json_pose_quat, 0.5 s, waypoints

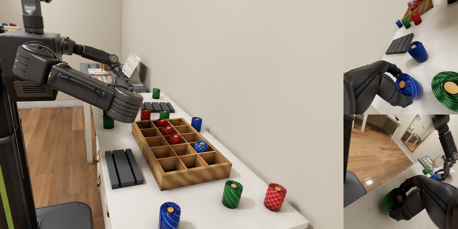R 320 21 60, -1 0 -100, -26 97 0, 46, tips 13 10 104, 20 69 105, 5 68 105, -8 34 54, -18 33 49. L 465 484 61, 0 0 -100, -71 71 0, 50, tips 13 -7 105, 20 -70 105, 5 -69 106, -8 -34 56, -18 -33 50. Base. Camera 206 -1014 488, 36 86 -36, 93 -36 9
{"right": {"position": [0.320, 0.021, 0.060], "rotation": [0.003, 0.130, -0.992, -0.001], "gripper": 0.046, "thumb": [0.013, 0.010, 0.104], "index": [0.020, 0.069, 0.105], "middle": [0.005, 0.068, 0.105], "ring": [-0.008, 0.034, 0.054], "little": [-0.018, 0.033, 0.049]}, "left": {"position": [0.465, 0.484, 0.061], "rotation": [0.001, -0.384, 0.923, 0.001], "gripper": 0.050, "thumb": [0.013, -0.007, 0.105], "index": [0.020, -0.070, 0.105], "middle": [0.005, -0.069, 0.106], "ring": [-0.008, -0.034, 0.056], "little": [-0.018, -0.033, 0.050]}, "base": [0.000, 0.000, 0.000]}

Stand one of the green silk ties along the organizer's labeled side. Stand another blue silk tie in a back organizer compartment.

{"right": {"position": [0.320, 0.021, 0.069], "gripper": 0.031, "thumb": [0.015, 0.038, 0.099], "index": [0.019, 0.053, 0.103], "middle": [0.005, 0.054, 0.102], "ring": [-0.008, 0.034, 0.051], "little": [-0.018, 0.033, 0.045]}, "left": {"position": [0.464, 0.485, 0.074], "gripper": 0.031, "thumb": [0.015, -0.038, 0.098], "index": [0.019, -0.055, 0.103], "middle": [0.005, -0.052, 0.101], "ring": [-0.008, -0.034, 0.051], "little": [-0.017, -0.033, 0.047]}}
